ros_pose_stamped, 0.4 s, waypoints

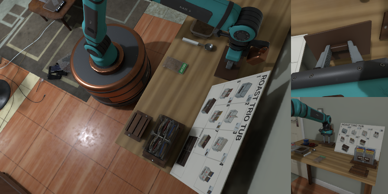R 697 493 858, 1 0 -100, -61 79 0, 43. Camera 984 97 1640, -39 1 -92, 45 87 -18
pose: {position: {x: 0.6971, y: 0.4932, z: 0.8583}, orientation: {x: -0.322, y: 0.947, z: 0.000, w: 0.003}}
gripper: {position: 0.0430}

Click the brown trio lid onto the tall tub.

pose: {position: {x: 0.6647, y: 0.4119, z: 0.9309}, orientation: {x: -0.311, y: 0.950, z: -0.002, w: -0.001}}
gripper: {position: 0.0330}
